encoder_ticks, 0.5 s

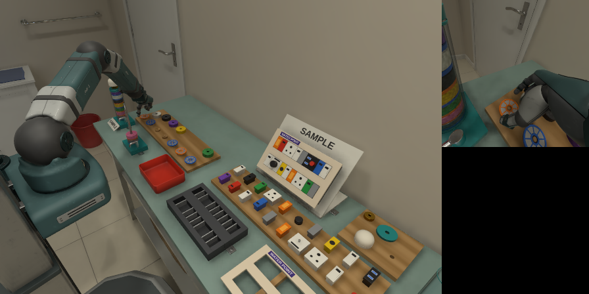R joints -42 67 69 2 35, 592 523 59, -10 38 -92, 97 26 0, 38, tips 15 10 124, 15 83 126, 6 43 74. Torso joints 691. Base. Camera -14 -659 718, 58 58 -58, 70 -71 -1
1569,2810,2831,2065,2446,38,15,10,124,15,83,126,6,43,74,691,0,0,2048

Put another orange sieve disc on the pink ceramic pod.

1570,2838,2816,2053,2446,32,15,14,124,15,79,126,6,43,74,691,0,0,2048
